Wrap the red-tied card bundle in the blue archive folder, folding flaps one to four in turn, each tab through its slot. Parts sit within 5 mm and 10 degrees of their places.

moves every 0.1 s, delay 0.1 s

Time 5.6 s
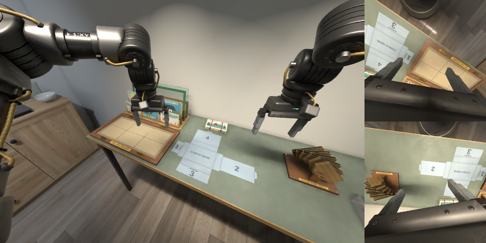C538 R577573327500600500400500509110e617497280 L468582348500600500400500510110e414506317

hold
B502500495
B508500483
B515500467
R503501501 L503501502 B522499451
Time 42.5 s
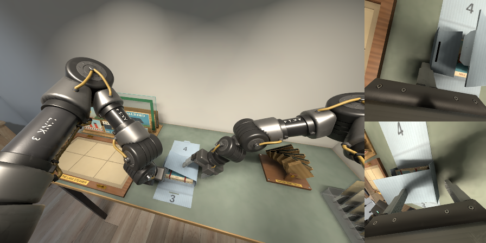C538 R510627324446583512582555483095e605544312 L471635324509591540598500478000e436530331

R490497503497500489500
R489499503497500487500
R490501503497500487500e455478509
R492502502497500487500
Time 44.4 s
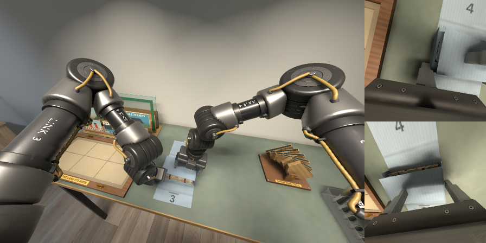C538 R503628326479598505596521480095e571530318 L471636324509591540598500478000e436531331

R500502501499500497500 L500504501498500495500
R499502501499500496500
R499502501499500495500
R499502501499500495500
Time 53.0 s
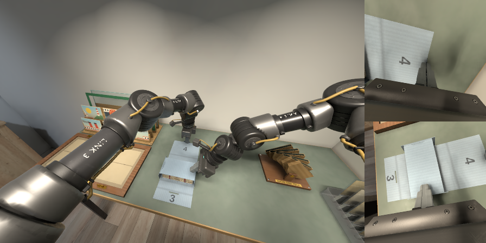C538 R509627325447584512520499598000e599536314 L506636376500600500521500598000e469550328

R479485471496498499500e478483504
R473483462496498499500e470479505
R470489456495498499500e463485507
R469496455496498500500e460493508
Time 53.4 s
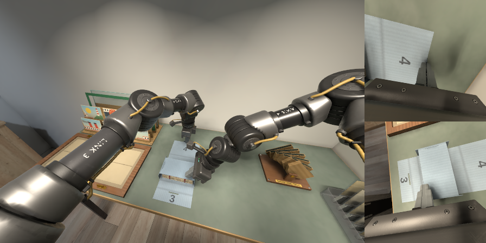C538 R500621312448585506518504598000e588529315 L506636375500600500521500598000e469550328

R469507456496498500500e457503510
R471515459496498500500e455512510
R479523469496498500500e467522510
R488526481496498500500e481526508
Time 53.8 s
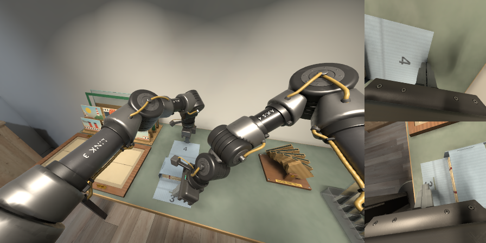C538 R490623296448586500516509598000e574531318 L506636375500600500521500598000e469550328

R496521492
R499512499
R500505501
R500503501
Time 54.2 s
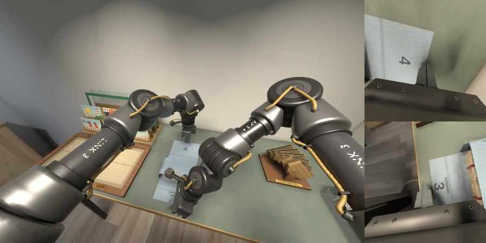C538 R486631291448586497514512598000e569539320 L506636375500600500521500598000e469550328

hold
hold
hold
R501508501
R501514503
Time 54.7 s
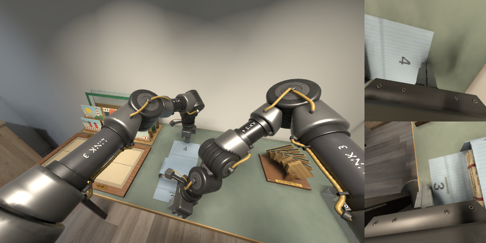C538 R487632291448586497514512598000e569539320 L506636375500600500521500598000e469550328

R501511505
R501504507
hold
R501502506
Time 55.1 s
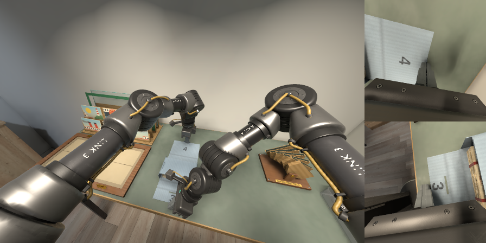C538 R487635292448585496514513598000e570543321 L506636375500600500521500598000e469550328

R501498505
R501492505
R501485505
R501480508
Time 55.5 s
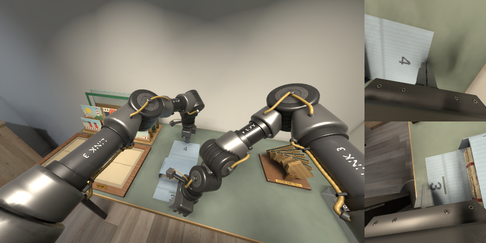C538 R487634293448586496514513598000e571542321 L506636375500600500521500598000e469550328

R503477514 L499504499
R503479515
R500492502504502499500e493486498
R497508486506503499500e474497501
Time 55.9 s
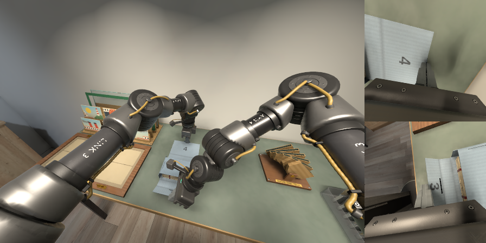C538 R488625297448585496514513598000e574534319 L506636375500600500521500598000e469550328

R495522483507504499500
R497528491506504499500
R500521501
R502508507
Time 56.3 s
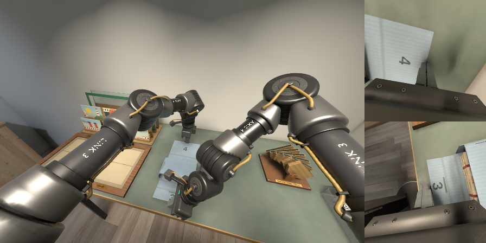C538 R487633292450586506519504598000e563539320 L506636375500600500522500598000e469550328

R503494509
R503485510
R503482514501500499500
R504485517
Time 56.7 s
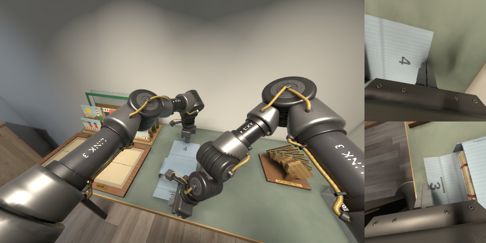C538 R487630295450586506519504598000e567535320 L506636375500600500521500598000e469550328

R504491520
R505497522
R505501523e513499499
R504501521e512499499
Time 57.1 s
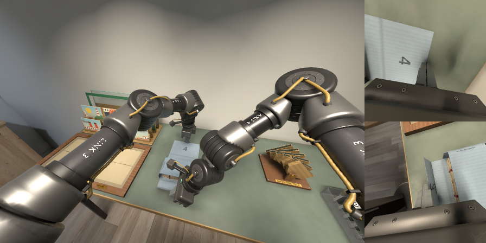C538 R489627301450587507519503598000e571533319 L506636375500600500521500598000e468550328

R504500519
R504501517
R503502515
R503502511
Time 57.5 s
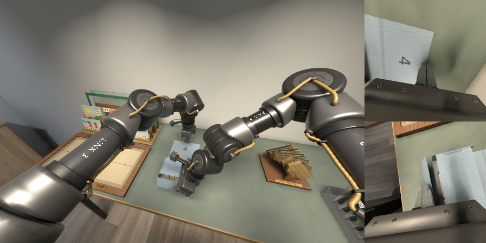C538 R490627308450586507519503598000e575533318 L506636375500600500521500598000e469550328

R503498495502501501500
R503496478504502502500
R505499464505503502500
R508506462505503503500e486506503
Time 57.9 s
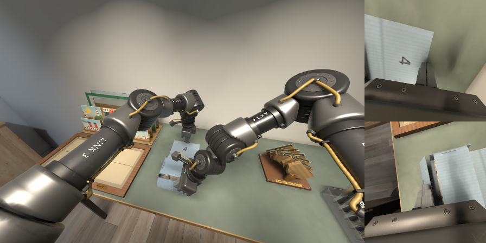C538 R492626305449585511521500598000e575533318 L506636375500600500521500598000e468550328

R512515472504502504500
R514521486503502504500
R514520502502501503500
R512514513501500503500
